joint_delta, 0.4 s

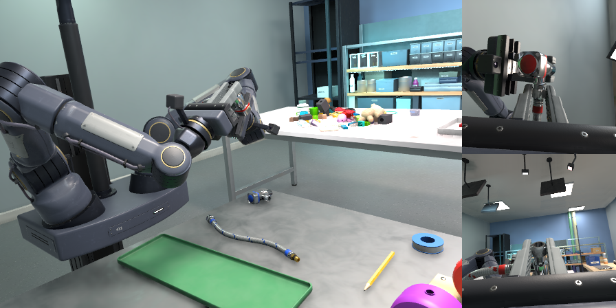R joints 7 50 23 85 91 81 -134, 538 40 327, 0 85 52, 100 1 0, 20. L joints 49 51 61 113 89 54 -58, 500 65 299, 35 -80 49, 0 53 85, 18. Torso joints 442. Camera 1044 -550 380, -64 72 -24, 76 64 -11

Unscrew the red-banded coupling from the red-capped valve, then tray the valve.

R512570536496551566429480 L481598507503535556430482
